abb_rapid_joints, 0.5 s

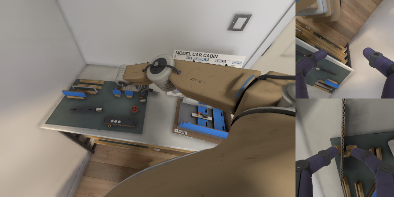R joints 75 -4 -125 32 -66 -21 12, 551 -306 69, 35 -53 -77, -43 63 -64, 21, tips 0 -19 146, 0 18 146. L joints 10 143 49 129 -76 74 69, 179 299 503, 0 1 -100, 4 100 1, 60, tips 0 39 146, 0 -38 146. Torso joints 586. Base. Head -31 52. Camera 81 -38 649, 53 -33 -78, -52 -85 0
T_ROB_R: MoveAbsJ [75.3,-3.8,-124.8,32.2,-66.3,-20.6,12.2], vmax, fine, tool0;
T_ROB_R: g_MoveTo 21.3;
T_ROB_R: Set_thumb [0.0,-19.5,145.7];
T_ROB_R: Set_index [0.0,18.5,146.2];
T_ROB_L: MoveAbsJ [10.4,143.1,48.5,129.4,-76.3,73.9,68.6], vmax, fine, tool0;
T_ROB_L: g_MoveTo 59.7;
T_ROB_L: Set_thumb [0.0,38.6,145.8];
T_ROB_L: Set_index [0.0,-37.8,146.4];
Set_torso [586.2];
Set_base [0.0,0.0,0.0];
Set_head [-31.5,51.5];

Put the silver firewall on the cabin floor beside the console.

T_ROB_R: MoveAbsJ [74.6,-4.3,-125.3,30.6,-65.3,-20.6,11.4], vmax, fine, tool0;
T_ROB_R: Set_thumb [0.0,-19.6,145.6];
T_ROB_R: Set_index [0.0,18.4,146.1];
T_ROB_L: MoveAbsJ [10.3,143.1,48.4,129.4,-76.3,73.8,68.5], vmax, fine, tool0;
T_ROB_L: g_MoveTo 60.2;
T_ROB_L: Set_thumb [0.0,38.8,145.9];
T_ROB_L: Set_index [0.0,-38.1,146.4];
Set_base [-0.1,0.0,0.0];
